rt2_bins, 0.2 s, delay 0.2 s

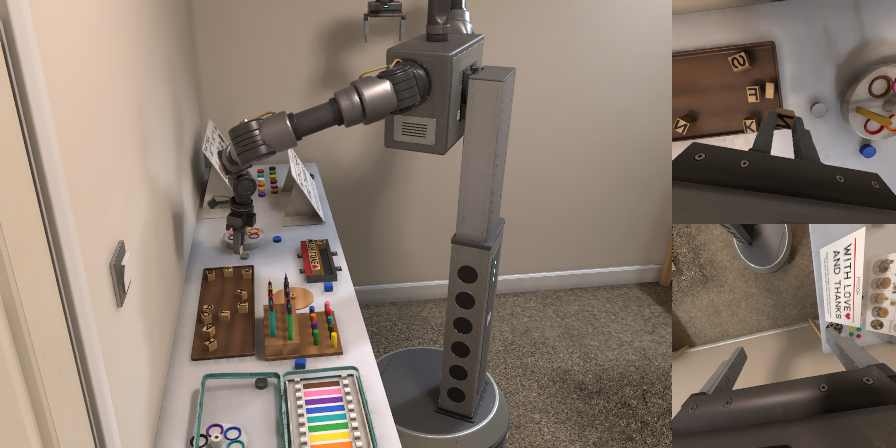R 342 -352 1389, 0 0 -100, 84 54 0, 110. L 535 330 861, 13 3 -99, 23 -97 0, 24. Base. Camera -450 1698 1706, 39 -82 -42, -90 -43 -1

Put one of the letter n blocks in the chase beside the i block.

0 128 128 128 128 128 128 0 99 98 129 127 128 79 255 128 128 128
